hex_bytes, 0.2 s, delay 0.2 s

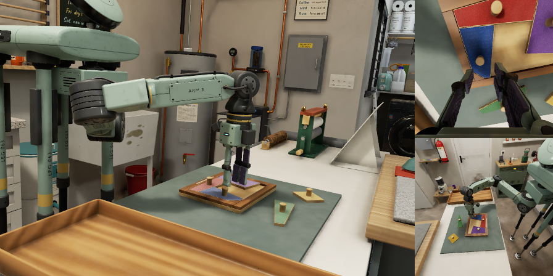R 89 276 897, 0 100 0, 72 0 70, 38. Base. Camera 360, 1 19 98, 100 -7 0

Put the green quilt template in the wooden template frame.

5E18DD8418047FD781AF2800800800
